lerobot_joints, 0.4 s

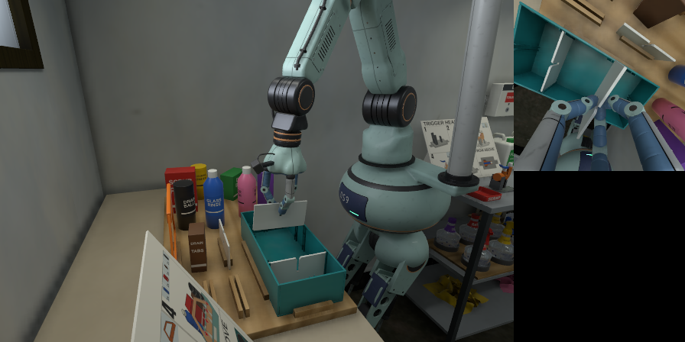R joints -23 21 120 -8 31 121, 392 166 155, 6 0 -100, -1 -100 0, 0, tips 0 -10 146, 6 4 145, -5 4 146. Torso joints 303. Base. Camera 616 726 455, -27 -90 -33, -96 29 0
{"j1.pos": -23.4, "j2.pos": 20.9, "j3.pos": 119.5, "j4.pos": -7.7, "j5.pos": 31.0, "j6.pos": 120.5, "grip.pos": 0, "thumb_x.pos": 0.0, "thumb_y.pos": -10.1, "thumb_z.pos": 146.3, "index_x.pos": 5.9, "index_y.pos": 4.1, "index_z.pos": 145.5, "middle_x.pos": -5.3, "middle_y.pos": 4.3, "middle_z.pos": 146.1, "t1.pos": 303.2, "forward.pos": 0.0, "left.pos": 0.0, "turn_left.pos": 0.0}

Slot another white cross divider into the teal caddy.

{"j1.pos": -23.7, "j2.pos": 22.6, "j3.pos": 120.7, "j4.pos": -8.5, "j5.pos": 28.2, "j6.pos": 121.8, "grip.pos": 3, "thumb_x.pos": 0.0, "thumb_y.pos": 4.8, "thumb_z.pos": 137.8, "index_x.pos": -10.8, "index_y.pos": -6.3, "index_z.pos": 134.0, "middle_x.pos": 10.7, "middle_y.pos": -5.8, "middle_z.pos": 134.0, "t1.pos": 303.2, "forward.pos": -0.1, "left.pos": -0.2, "turn_left.pos": 0.0}
